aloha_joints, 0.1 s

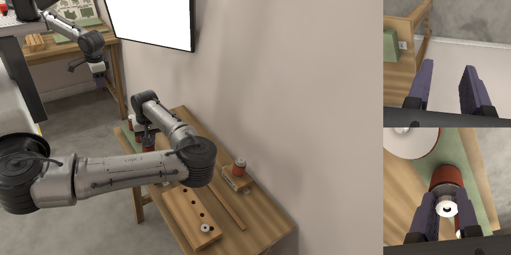R joints 86 21 -98 114 83 -83 -163, 411 -16 104, 0 0 -100, -97 23 0, 24. L joints 121 71 -122 137 94 -81 -122, 349 310 188, 0 0 -100, 7 100 0, 35. Torso joints 272. Base. Camera 131 -699 842, 42 61 -67, 85 -53 6
[2.105, 1.246, -2.133, 2.390, 1.643, -1.419, -2.123, 0.38, 1.498, 0.366, -1.704, 1.986, 1.442, -1.456, -2.845, 0.26, 0.272, 0.000, 0.000, 0.000]

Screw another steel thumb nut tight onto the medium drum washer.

[2.100, 1.246, -2.135, 2.391, 1.638, -1.416, -2.123, 0.38, 1.494, 0.365, -1.705, 1.984, 1.438, -1.455, -2.619, 0.17, 0.274, 0.000, 0.000, 0.000]
